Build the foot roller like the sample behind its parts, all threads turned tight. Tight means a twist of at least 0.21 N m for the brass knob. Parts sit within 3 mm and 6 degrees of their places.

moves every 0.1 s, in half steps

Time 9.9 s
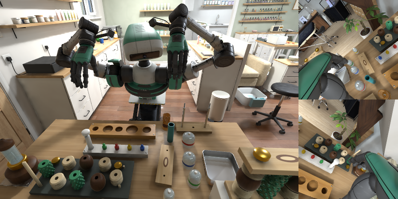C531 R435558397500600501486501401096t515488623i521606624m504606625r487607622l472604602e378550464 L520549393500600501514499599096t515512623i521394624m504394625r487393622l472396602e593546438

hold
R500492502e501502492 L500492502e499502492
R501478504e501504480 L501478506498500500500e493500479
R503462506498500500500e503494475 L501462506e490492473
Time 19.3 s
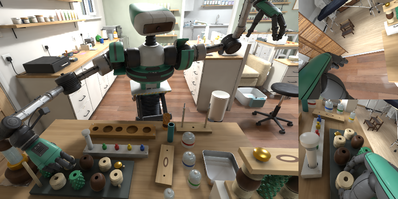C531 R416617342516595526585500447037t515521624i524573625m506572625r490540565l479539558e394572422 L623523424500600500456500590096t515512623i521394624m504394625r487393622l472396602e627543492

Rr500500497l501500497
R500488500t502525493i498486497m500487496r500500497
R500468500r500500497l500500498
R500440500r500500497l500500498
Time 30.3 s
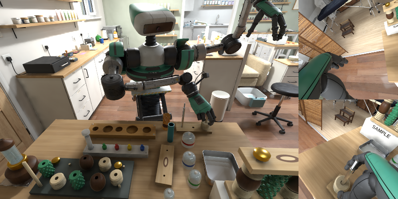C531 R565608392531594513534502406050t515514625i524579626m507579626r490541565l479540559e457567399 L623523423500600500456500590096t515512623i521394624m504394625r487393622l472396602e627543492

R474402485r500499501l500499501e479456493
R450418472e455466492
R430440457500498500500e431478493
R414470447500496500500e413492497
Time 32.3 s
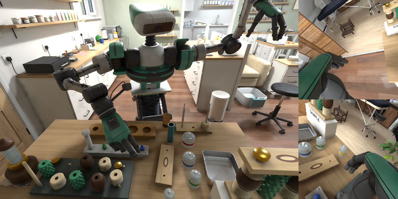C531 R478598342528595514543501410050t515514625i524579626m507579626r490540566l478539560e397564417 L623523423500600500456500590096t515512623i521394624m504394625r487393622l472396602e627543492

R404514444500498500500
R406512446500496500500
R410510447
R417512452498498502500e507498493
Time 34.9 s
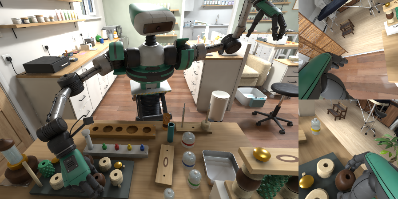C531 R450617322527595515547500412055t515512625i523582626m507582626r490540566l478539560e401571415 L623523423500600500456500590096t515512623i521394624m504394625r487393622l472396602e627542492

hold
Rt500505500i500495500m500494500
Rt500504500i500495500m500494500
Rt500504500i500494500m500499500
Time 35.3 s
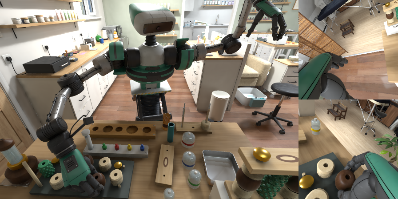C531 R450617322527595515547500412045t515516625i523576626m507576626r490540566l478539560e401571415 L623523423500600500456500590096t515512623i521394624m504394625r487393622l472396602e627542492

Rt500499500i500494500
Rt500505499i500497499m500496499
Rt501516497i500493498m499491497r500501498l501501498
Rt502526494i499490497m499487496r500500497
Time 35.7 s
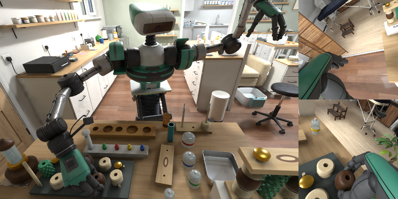C531 R450617322527595515547500412042t515517624i524574625m506574625r490540565l479539559e401571415 L623523423500600500456500590096t515512623i521394624m504394625r487393622l472396602e627542492

Rt502528493i499488497m499487496r500500497l501501497
R500488502i499487497r500500497
R500470502r500500497l500500498
R509450507r500500497l500500498e490476501
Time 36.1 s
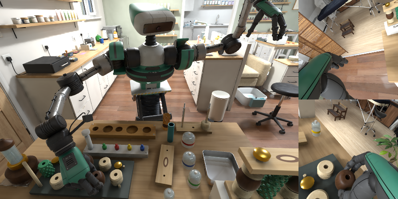C531 R450613322527595515547500412041t516518624i524574625m506574625r490540561l479540556e401570415 L623523423500600500456500590096t515512623i521394624m504394625r487393622l472396602e627543492

R526434517r500500497l500500498
R549434532500502500500
R573448549498504500500r500501497l500501498
R587466561500504500500
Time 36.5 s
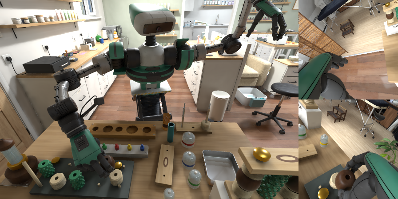C531 R460603328527595514546500411041t516518624i524574625m506574625r490540559l479540554e397566417 L623523423500600500456500590096t515512623i521394624m504394625r487393622l472396602e627543492

R593474565500504500500
R591474565500504500500r500501499l500501498
R593474565500504498500e503488496
R593472565500504498500e511486489
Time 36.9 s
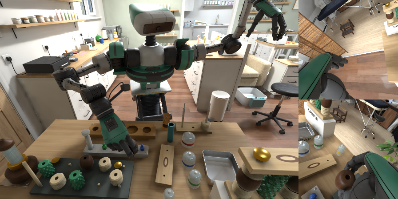C531 R481597343528595513543500410041t516518624i524574625m506574625r490542557l478542551e397564417 L623523423500600500456500590096t515512623i521394624m504394625r487393622l472396602e627543492

R593472565i498487498r499501499
R593474567502504500500
R593474567502504500500
R593472565500504498500
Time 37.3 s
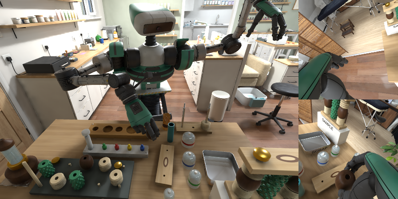C531 R500592357528595512540500409041t516518624i523574625m506574625r490542556l478542551e402562413 L623523423500600500456500590096t515512623i521394624m504394625r487393622l472396602e627543492

R593472565500504498500e548486468
R593472567e556482465
R593472567500504500500
R593476567
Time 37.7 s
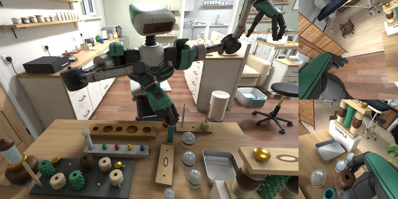C531 R519587370529595511538500407041t516518624i523574625m506574625r490542556l478542551e413560406 L623523423500600500456500590096t515512623i521394624m504394625r487393622l472396602e627543492

R593472565500504500500
R591474567500504500500
R591474567500504500500e590474476
R587476561e587472483
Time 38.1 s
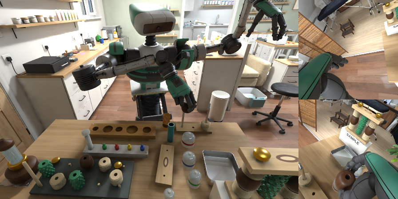C531 R538582383529595511535500406041t516518624i523574625m506574625r490542556l478542551e430556399 L623523423500600500456500590096t515512623i521394624m504394625r487393622l472396602e627543492

R578478554500502498500e581476489
R565482548502504498500e574482494
R554484539
R540488531500502500500
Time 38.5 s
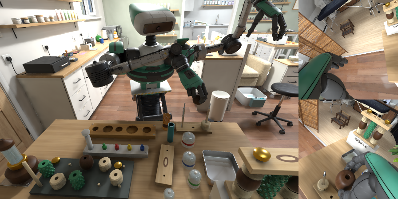C531 R550579391529595511533500406041t516518624i523574625m506574625r490542556l478542551e445552398 L623523423500600500456500590096t515512623i521394624m504394625r487393622l472396602e627543492

R531490524t501526494i498486497m501487497
R520492516
hold
hold
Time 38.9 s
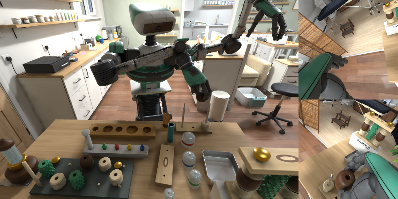C531 R555577394529595510533500406041t515518624i523574625m507574626r490542556l478542551e450550398 L623523423500600500456500590096t515512623i521394624m504394625r487393622l472396602e627543492

hold
hold
R516500498
R534500496502500500500
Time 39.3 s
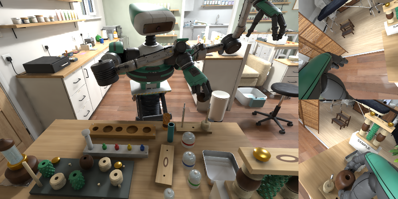C531 R556577394529595510533500406041t515518624i523574625m507574626r490542556l478542551e451551398 L623523423500600500456500590096t515512623i521394624m504394625r487393622l472396602e627543492

R542500495
R540500495502500498500
R531500494
R524504497
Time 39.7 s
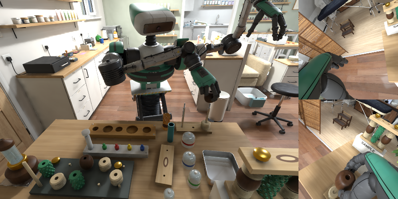C531 R564578392530595512533501406041t515518624i523574625m507574626r490542556l478542551e458551399 L623523423500600500456500590096t515512623i521394624m504394625r487393622l472396602e628543492

R516506498
R508510499
R502514500
R500518500
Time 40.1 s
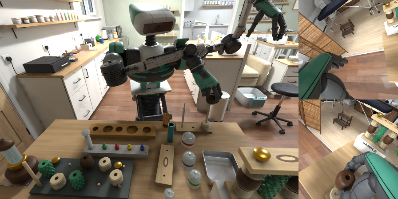C531 R566580392530595511533501406041t515518624i523574625m507574626r490542556l478542551e460552399 L623523423500600500456500590096t515512623i521394624m504394625r487393622l472396602e627543492

R498522500e496504499
R498526500
R500524500
R500522500
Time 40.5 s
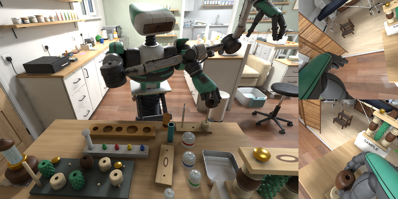C531 R566585392530595512533501406041t515518624i523574625m507574626r490542556l478542551e459553399 L623523423500600500456500590096t515512623i521394624m504394625r487393622l472396602e627543492

R500516500
R498512500
R498508500
R498508500
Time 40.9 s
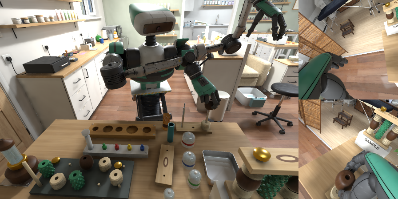C531 R565587392530595511533501406041t515518624i523574625m507574626r490542556l478542551e459555399 L623523424500600500456500590096t515512623i521394624m504394625r487393622l472396602e627543492

R500506500
hold
hold
hold
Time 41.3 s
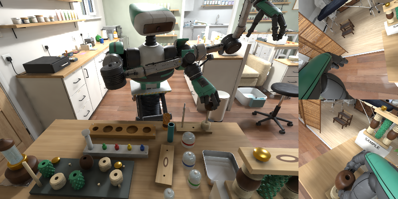C531 R566588392530595512533501406041t515518624i523574625m507574626r490542556l478542551e459555399 L623523423500600500456500590096t515512623i521394624m504394625r487393622l472396602e627543492

hold
hold
R500520500
R500540500
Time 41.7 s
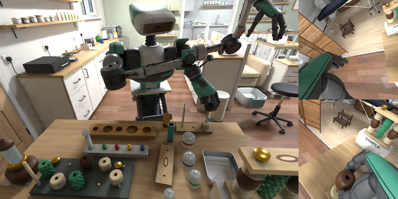C531 R566591392530595512533501406041t515518624i523574625m507574626r490542556l478542551e459556399 L623523423500600500456500590096t515512623i521394624m504394625r487393622l472396602e627543492

R500554500
R500554500
R500552500e498520500
R500546500e498514500
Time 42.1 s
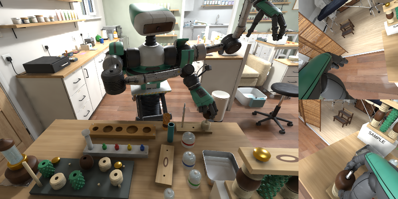C531 R566601392530595512533501406041t515518624i523574625m507574626r490542556l478542551e459561399 L623523423500600500456500590096t515512623i521394624m504394625r487393622l472396602e627543492

R500538500
R500532502
R500524500
R500518500
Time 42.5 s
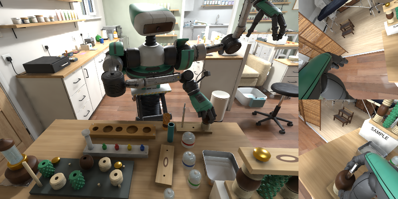C531 R566608392530595512533501406041t515518624i523574625m507574626r490542556l478542551e458564399 L623523423500600500456500590096t515512623i521394624m504394625r487393622l472396602e627543492

R500508500
hold
hold
Rt501514498i500493499m500493498
Rt500499500i500499500m500499500
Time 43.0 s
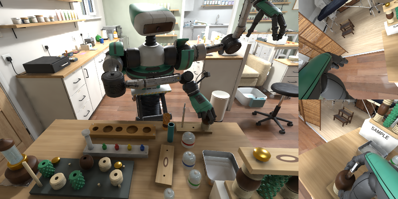C531 R566609392530595512533501406042t515517624i523574625m507574626r490542556l478542551e458565399 L623523423500600500456500590096t515512623i521394624m504394625r487393622l472396602e627543492

Ri500501500m500501500
Rt500499500i499502500m500502500
Rt500499500i499503500m500502500
Rt500498500i500503500m500503500
Rt500494500i500506500m500507500r500500503l500499503
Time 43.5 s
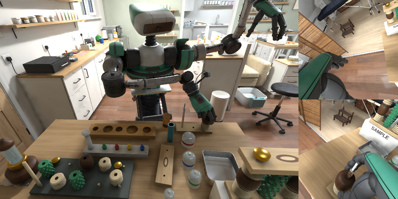C531 R566609392530595512533501406048t515514625i523577626m507577626r490542556l478542551e458565399 L623523423500600500456500590096t515512623i521394624m504394625r487393622l472396602e627543492

Rt500496500i501505500r500499504
Rt500498500m500503500r501497504l501498506
Rr500499505l501499503
Rr500499505l500500503
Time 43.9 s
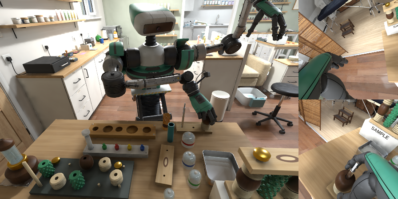C531 R566609392530595512533501406057t515511625i524582626m507582626r490540562l478540556e458565399 L623523423500600500456500590096t515512623i521394624m504394625r487393622l472396602e627543492

Rr500500504l500500502
R500498500
Rt500501500r500500502l501500501
R500488500r500500501l501500501
R498472500
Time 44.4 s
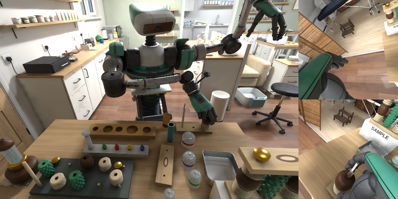C531 R566609392530595512533501406056t515511625i524582626m507582626r490540566l478540558e458564399 L623523423500600500456500590096t515512623i521394624m504394625r487393622l472396602e627543492

R496448499
R489426495l500499501e494464497
R474420485500502500500e479460495
R454428472500506500500e459466493
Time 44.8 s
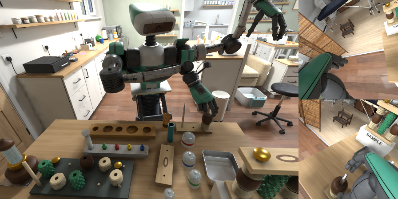C531 R563595391530595511533501405056t515511625i524582626m507582626r490540566l479539560e456558398 L623523423500600500456500590096t515512623i521394624m504394625r487393622l472396602e627543492

R434454460502514500500e447480495
R424478455500522500500e443490497
R417498452500528502500e435498498
R411512449500526502500e430506501
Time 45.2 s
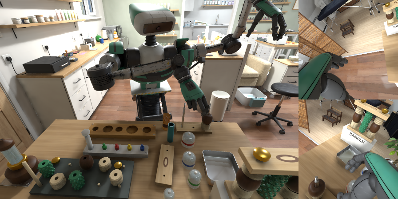C531 R549589382532595507519501402056t515511625i524582626m507582626r490540566l479539560e444556398 L623523423500600500456500590096t515512623i521394624m504394625r487393622l472396602e627543492

R406514444500524502500e424508506
R406514444500524500500e425508510
R406514444500524500500e429506513
R404516446500524502500e432508517
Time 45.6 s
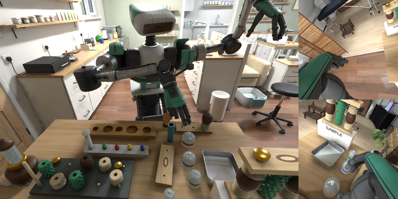C531 R529592371533595502502501400056t515511625i524582626m507582626r490540566l479539560e429557400 L623523423500600500456500590096t515512623i521394624m504394625r487393622l472396602e627543492

R406514446500524502500e434506521
R406514446500524502500e438506522
R406516446498524502500e441506524
R406516446498524502500e443506526
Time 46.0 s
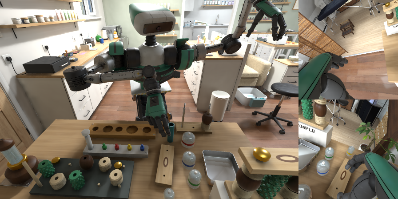C531 R510595360531595496485501401056t515511625i524582626m507582626r490540566l479539560e416559404 L623523423500600500456500590096t515512623i521394624m504394625r487393622l472396602e627543492

R406514446500522500500e449504527
R406516446500522500500e453504526
R406514446500524502500
R406514444500524502500
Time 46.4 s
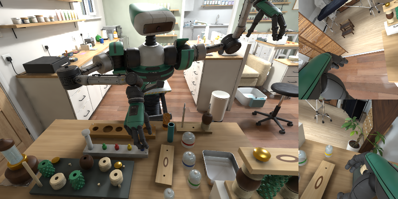C531 R491598349530595491469501405056t515511625i524582626m507582626r490540566l479539560e406560410 L623523423500600500456500590096t515512623i521394624m504394625r487393622l472396602e627543492

R406514446498524502500
R408516447498524500500
R417514454500522500500e478498517
R430510459500518500500
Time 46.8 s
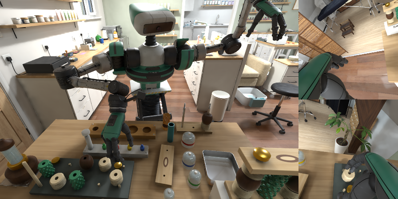C531 R472601338528595486454501411056t515511625i524582626m507582626r490540566l479539560e400561414 L623523423500600500456500590096t515512623i521394624m504394625r487393622l472396602e627543492

R445506467498514502500
R458508475500510502500
R474504485500506500500
R487502494500504500500
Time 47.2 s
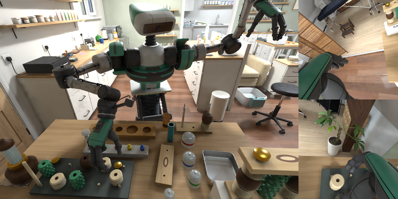C531 R463603332527595484447501415056t515511625i524582626m507582626r490540566l479539560e398561416 L623523423500600500456500590096t515512623i521394624m504394625r487393622l472396602e627543492

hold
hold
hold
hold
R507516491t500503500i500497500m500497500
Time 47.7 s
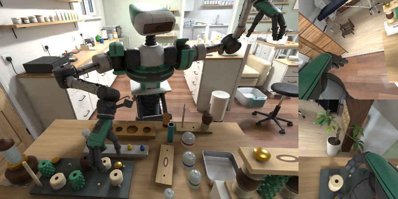C531 R463603332526595484447500415056t515511625i524582626m507582626r490540566l479539560e398561416 L623523423500600500456500590096t515512623i521394624m504394625r487393622l472396602e627543492

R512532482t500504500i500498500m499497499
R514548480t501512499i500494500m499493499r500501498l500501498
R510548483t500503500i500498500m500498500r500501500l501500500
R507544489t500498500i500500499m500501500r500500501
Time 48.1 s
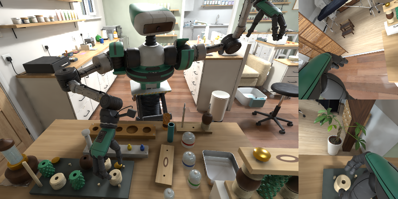C531 R465611329526595484447501415042t516520624i524577626m506576625r490541565l479539559e401564413 L623523423500600500456500590096t515512623i521394624m504394625r487393622l472396602e627543492

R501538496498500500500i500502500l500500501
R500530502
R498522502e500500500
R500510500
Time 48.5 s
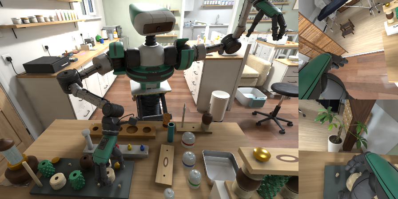C531 R465618328526595483447500415050t515515624i524579626m506579625r490540567l478539560e402566413 L623523423500600500456500590096t515512623i521394624m504394625r487393622l472396602e627543492

hold
hold
hold
R498480500
R498460500500498500500
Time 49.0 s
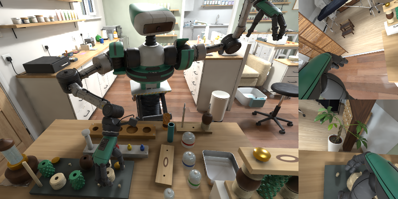C531 R465617328526595483447500415050t515514624i524579626m506579625r490540567l478539560e402565413 L623523423500600500456500590096t515512623i521394624m504394625r487393622l472396602e627543492

R494444501500494500500
R488446504500488502500
R488462504499478504500
R490482501497470506500
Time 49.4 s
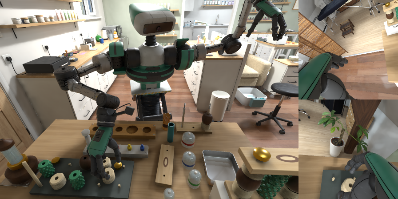C531 R463607329526595485454499411050t515514624i524579626m506579625r490540567l478539560e399562415 L623523423500600500456500590096t515512623i521394624m504394625r487393622l472396602e627543492

R494492499497464506500
R496494499497464506500
R496496499497464506500
R496496501499464506500
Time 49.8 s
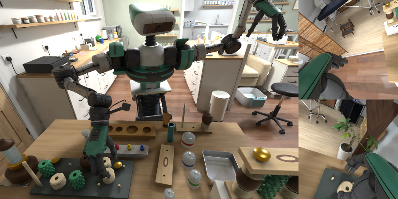C531 R462606328525596489478495403050t515514624i524579626m506579625r490540567l478539560e396562418 L623523423500600500456500590096t515512623i521394624m504394625r487393622l472396602e627543492

R496496501499462506500
R494494501497464506500e489490509
R494496501497464506500
R494496501497464506500
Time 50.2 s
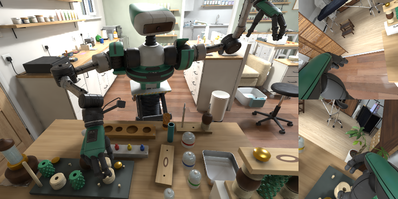C531 R462605329522597494504493400050t515514624i524579626m506579625r490540567l478539560e394560420 L623523423500600500456500590096t515512623i521394624m504394625r487393622l472396602e627543492

R494496501497462506500
R496496501497462506500
R496496501499464506500
R494498501499464506500
